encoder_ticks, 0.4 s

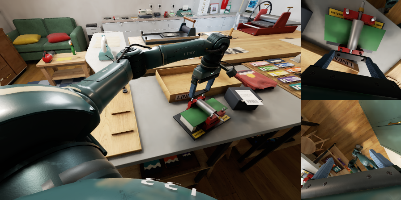R joints 128 83 -103 122 -72 109 -80, 319 -362 1094, -2 0 -100, -85 -53 2, 110. L joints 84 26 -77 65 -100 98 -71, 583 185 973, -1 1 -100, -95 32 1, 95. Torso joints 395. Base. Head 41 42. Camera 92 55 1330, 56 49 -67, 66 -75 0
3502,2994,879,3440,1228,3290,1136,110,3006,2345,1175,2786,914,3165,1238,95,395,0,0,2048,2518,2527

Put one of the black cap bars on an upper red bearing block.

3502,2994,879,3440,1228,3290,1136,110,2988,2348,1161,2808,891,3141,1255,89,395,0,0,2048,2518,2527
